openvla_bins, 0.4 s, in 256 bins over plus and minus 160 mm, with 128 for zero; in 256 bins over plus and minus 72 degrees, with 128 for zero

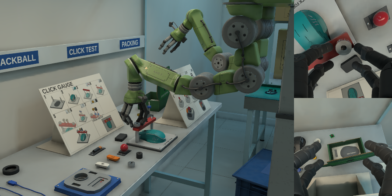R 114 -286 1871, -58 62 53, 53 -21 82, 74, tips 18 -45 146, 18 45 147, -18 45 147, -18 -45 147. L -53 106 1410, 0 97 26, -85 13 -51, 35, tips 19 26 147, 18 -25 147, -18 -25 147, -18 25 146. Base. Camera 562, 1 -97 -25

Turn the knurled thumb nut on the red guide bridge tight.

128 128 128 128 128 128 151 128 128 128 128 128 128 128 128 128 128 128 128 122 131 118 128 42 105 71 128 128 128 128 128 128 128 128 128 128 128 128 128 128 128
